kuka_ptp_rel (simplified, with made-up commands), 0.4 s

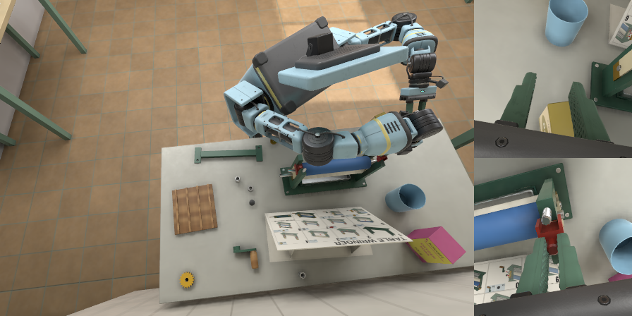R joints 139 -2 -89 63 -69 100 97, 510 57 1137, 1 0 -100, 50 87 0, 11. L joints 136 81 -89 131 -93 57 25, 479 283 1126, 66 -38 -64, -50 -87 0, 36. Torso joints 418. Base. Camera 473 -591 1962, -31 21 -93, 59 81 -2

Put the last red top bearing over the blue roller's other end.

R: PTP_REL {A1 -1.49, A2 0.69, A3 -0.73, A4 2.20, A5 -0.87, A6 -1.71, A7 0.99}
R: GRIP(7.6)
L: PTP_REL {A1 0.00, A2 -0.05, A3 -0.01, A4 -0.02, A5 -0.02, A6 0.01, A7 0.03}
